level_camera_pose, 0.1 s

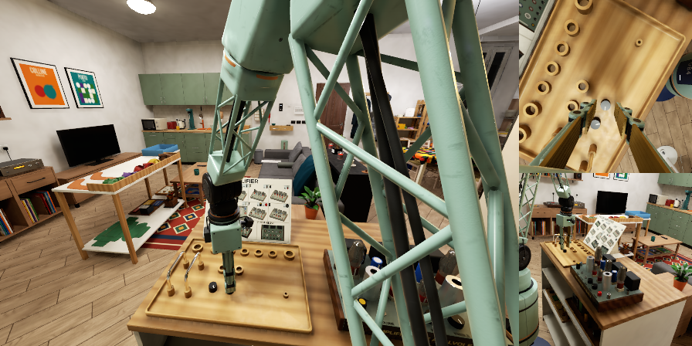R -101 540 458, 0 100 0, 25 0 -97, 46. Base. Head -17 20. Camera 1485, 0 34 94, 100 0 0
R475635365500600500525500403046 B500500500 E500500

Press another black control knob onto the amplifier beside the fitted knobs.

R475638365500600500525500403046
